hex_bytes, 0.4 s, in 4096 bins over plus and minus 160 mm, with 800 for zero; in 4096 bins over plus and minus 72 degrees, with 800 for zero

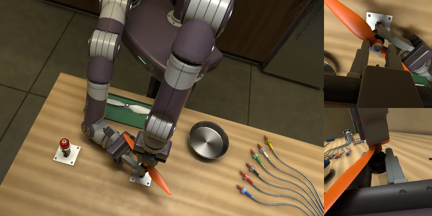R 104 859 313, 79 -12 -61, -61 0 -79, 28. L 105 813 313, 0 100 -1, -96 0 26, 32. Base. Camera 1795, 15 84 52, 98 -18 0

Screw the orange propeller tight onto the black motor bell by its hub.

800800800800800800CFE8008048407FE800326A87800800800
